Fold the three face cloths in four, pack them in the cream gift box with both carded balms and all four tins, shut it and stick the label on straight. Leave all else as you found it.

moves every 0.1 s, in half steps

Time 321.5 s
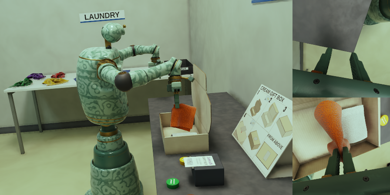C516 R532617600500596472501472404009e468573581 L511617786500600500400500498041e467566844

R497498500
hold
R499510496497500500500
R502530487494500500500
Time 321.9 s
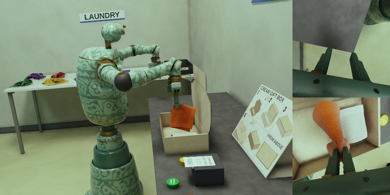C516 R532618599501596471501471404009e468573580 L511617786500600500400500498041e467566844

R501536486493500501500
hold
R499504499
hold
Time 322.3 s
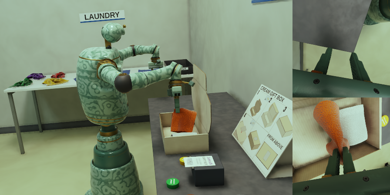C516 R532622598500595469501469405009e467574580 L511617786500600500400500498041e467566844

R500498500499500499500
hold
hold
hold
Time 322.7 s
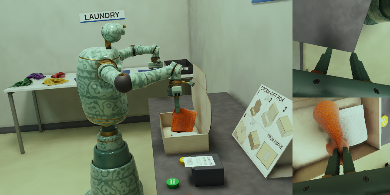C516 R532622598501595469501469405009e467574580 L511617786500600500400500498041e467566844

hold
hold
hold
hold
